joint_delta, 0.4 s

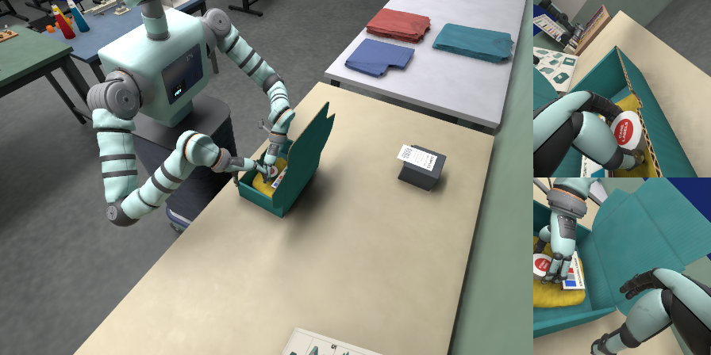R joints 29 45 -9 132 77 -100 45, 458 -193 938, 17 4 -98, 82 54 16, 70, tips 13 -2 105, 18 81 105, 4 81 105. L joints 49 20 -43 97 81 -85 5, 443 -46 813, 0 -1 -100, -17 99 -1, 49, tips 12 -12 104, 17 -75 107, 4 -73 105. Torso joints 218. Base. Camera 750 -586 1579, -32 52 -79, 88 47 -4

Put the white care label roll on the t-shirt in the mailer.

R502499498498499500500501t500500500i500500500m500500500 L499499498497498500499499t500501500i500500500m500500500 B500500500
